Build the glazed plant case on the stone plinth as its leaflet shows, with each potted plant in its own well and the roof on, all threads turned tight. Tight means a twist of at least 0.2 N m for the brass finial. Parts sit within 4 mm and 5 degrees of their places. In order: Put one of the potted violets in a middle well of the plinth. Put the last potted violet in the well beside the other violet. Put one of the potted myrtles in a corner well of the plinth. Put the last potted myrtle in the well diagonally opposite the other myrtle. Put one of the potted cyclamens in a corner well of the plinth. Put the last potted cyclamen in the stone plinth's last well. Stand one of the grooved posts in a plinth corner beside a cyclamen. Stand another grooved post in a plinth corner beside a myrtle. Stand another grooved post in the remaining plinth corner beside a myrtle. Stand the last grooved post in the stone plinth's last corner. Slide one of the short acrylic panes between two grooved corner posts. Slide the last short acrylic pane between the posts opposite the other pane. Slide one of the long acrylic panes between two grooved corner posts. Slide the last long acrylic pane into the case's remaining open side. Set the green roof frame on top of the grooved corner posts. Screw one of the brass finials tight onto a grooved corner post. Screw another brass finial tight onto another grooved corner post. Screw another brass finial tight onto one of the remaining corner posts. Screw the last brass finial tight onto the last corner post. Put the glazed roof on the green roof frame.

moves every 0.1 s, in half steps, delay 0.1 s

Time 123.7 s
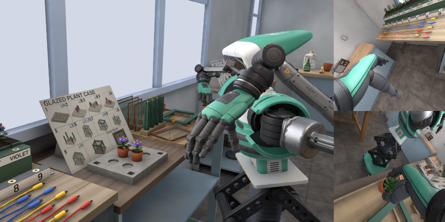C515 R555599678500600501521501402043t515516624i524574625m506575625r490542557l478540552e605543646 L524555402500600500589500545096t515512623i521394624m504394625r487393622l472396602e613557403

R451438415
R444464405
R442484400499498502500
R441496397499496502500
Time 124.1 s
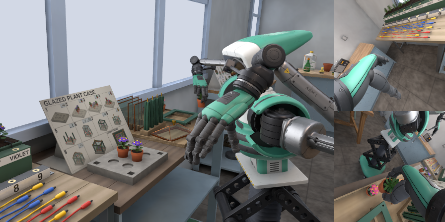C515 R545588661501600501522500402043t514517624i524574625m506575625r490542556l478541551e606536643 L524555402500600500589500545096t515512623i521394624m504394625r487393622l472396602e613557403

R442498396
R440500395497498501500
R440500395
R439500397497498501500
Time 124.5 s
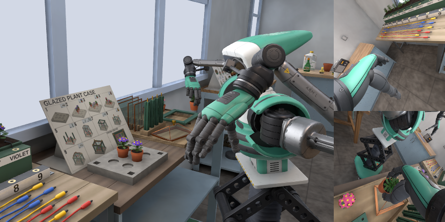C515 R533587640500600501524501403043t514517624i524574625m506575625r490542556l478541551e604537644 L524555402500600500590500545096t515512623i521394624m504394625r487393622l472396602e613557403

R439498397497498501500
R440500395
R440500395499498502500
R438500394
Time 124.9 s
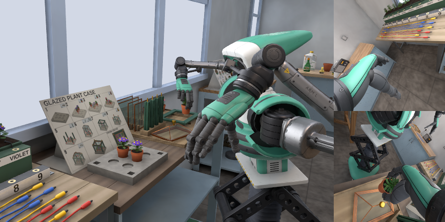C515 R522587620501600501526500403043t514517624i524574625m506575625r490542556l478541551e595541648 L524555402500600500590500545096t515512623i521394624m504394625r487393622l472396602e613557403

R438498394497498501500
R438498394497498501500
R440498395
R437500396497498501500e361620479
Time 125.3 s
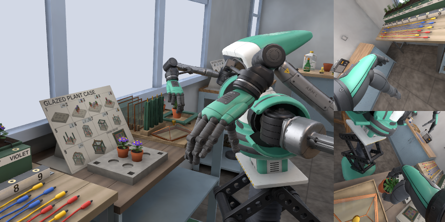C515 R510587599501600501527500404043t514517624i524574625m506575625r490542556l478541551e577553652 L524555402500600500590500545096t515512623i521394624m504394625r487393622l472396602e613557403

R437500396497498501500e365602461
R438498394499498502500
R441498393499498502500
R441496393499498502500
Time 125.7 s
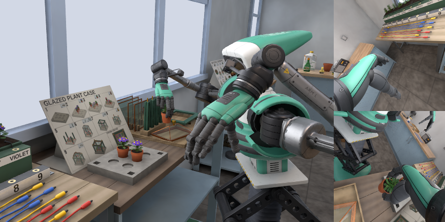C515 R498587578501600500529500404043t514517624i524574625m506575625r490542556l478541551e550574646 L524555402500600500590500545096t515512623i521394624m504394625r487393622l472396602e613557403

R442498396499498502500
R442498396499498502500
R442498396499498502500t502515498i500492499r500501500l500501500
R440500395499498502500
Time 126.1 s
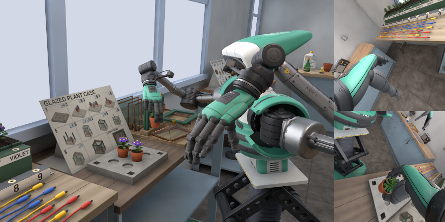C515 R486586557501600500530500405043t514517624i524574625m506575625r490542556l478541551e529579630 L524555402500600500590500545096t515512623i521394624m504394625r487393622l472396602e613557403

R440500395499498502500
R440502395499496502500e444480412
R441506397
R443520403498498504500
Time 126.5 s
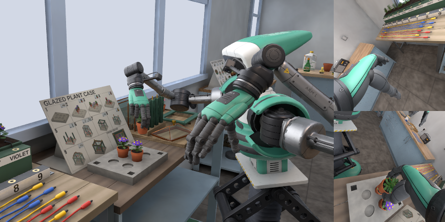C515 R474586536501600500532500405043t515516624i525574625m506575625r490543556l478542551e515578612 L524555402500600500590500545096t515512623i521394624m504394625r487393622l472396602e613557403

R448536411
R460556434
R473570456499498502500
R486580481
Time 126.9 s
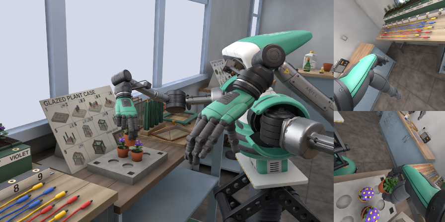C515 R465594520501600500533500406043t515516624i525574625m506575625r490543556l478542551e509576596 L523555402500600500590500545096t515512623i521394624m504394625r487393622l472396602e613557403

R493578495
R499566502
R500548500
R500526500
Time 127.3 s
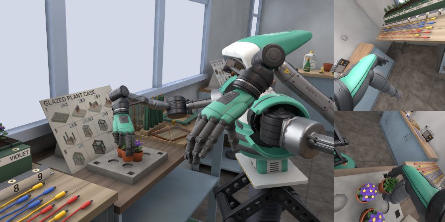C515 R464609518501600500534500406043t515516624i525574625m506575625r490543556l478542551e510583595 L524555402500600500590500545096t515512623i521394624m504394625r487393622l472396602e613557403

hold
hold
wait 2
R502502501
R502506501
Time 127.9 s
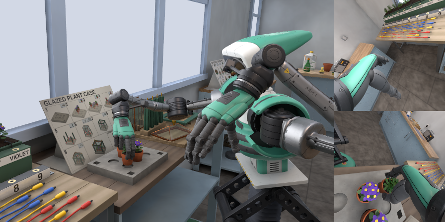C515 R464611518500600500534500406043t515516624i525574625m506575625r490543556l478542551e511584595 L524555402500600500590500545096t515512623i521394624m504394625r487393622l472396602e613557403

R501510503
R501510503
R502512501e502500505
R502512501
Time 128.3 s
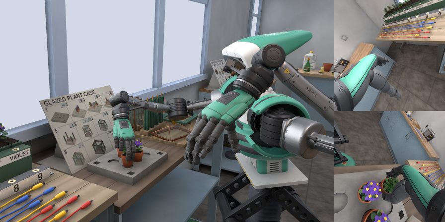C515 R464613519500600500534500406043t515516624i525574625m506575625r490543556l478542551e511585596 L524555402500600500590500545096t515512623i521394624m504394625r487393622l472396602e613557403

R500510500
R500508500
hold
hold
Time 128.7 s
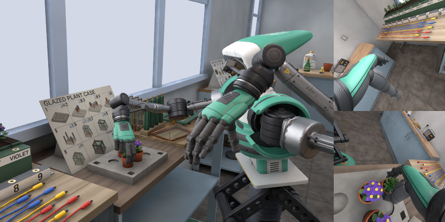C515 R464615519500600500534500406043t515517624i525574625m506575625r490543556l478542551e511585596 L524555402500600500590500545096t515512623i521394624m504394625r487393622l472396602e613557403

R499498502t501513498i499493499m499494499
Rt501505500i499497500m500497500
Rt500499500i500501500m501500500
Rt500499500m500501500
Rt500498500i500501500m500502500
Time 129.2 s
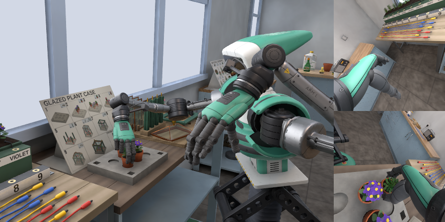C515 R464615519500600500534500406046t515515625i525576626m507576625r490543556l478542551e511585596 L524555402500600500590500545096t515512623i521394624m504394625r487393622l472396602e613557403

Rt500498500i500502500m500502500
R500498500t500496500i500505500m500504500
Rt500496500i500507500m500506500r500500503l500500503
Ri499505500r500499504l501498505
Rr500498507l501497506
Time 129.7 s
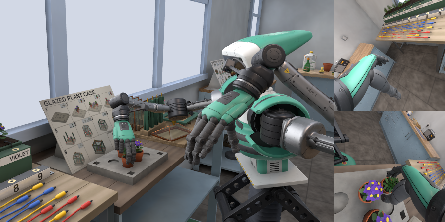C515 R464614519500600500534500406056t515511625i525583626m506582626r490543558l478542553e511585596 L524555402500600500590500545096t515512623i521394624m504394625r487393622l472396602e613557403

R502490501r500499504l500499503
R502472501r500500503l500500502
R500448500r500500502l500500502
R500428500l501499502
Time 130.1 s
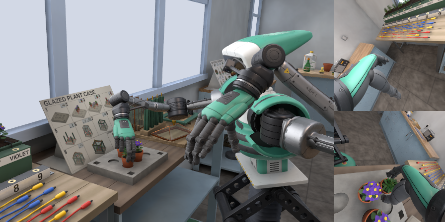C515 R464611519500600500534500406058t515510625i524584626m506583625r490541563l478540557e511585596 L524555402500600500590500545096t515512623i521394624m504394625r487393622l472396602e613557403

R502424505500502500500r500500502
R505430515500504500500r500499501
R506450533500510500500r500499501l500500501
R508472553500516500500
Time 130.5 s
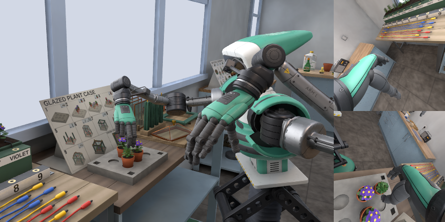C515 R465597521500600500532500405058t515510625i524584626m506583625r490541565l479539559e509579596 L524555402500600500590500545096t515512623i521394624m504394625r487393622l472396602e613557403

R513490573500522500500e526506574
R518502592501526498500e538512590
R520506604501528498500e551514597
R521508606499530497500e558514596
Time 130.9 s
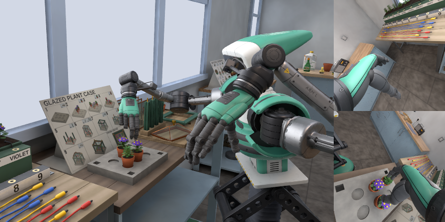C515 R467595536500600500517500401058t515510625i524584625m506583625r490540566l478539560e514580609 L524555402500600500590500545096t515512623i521394624m504394625r487393622l472396602e613557403

R521508606500532500500
R521508606500532500500
R521506606501530498500
R521506606501530498500
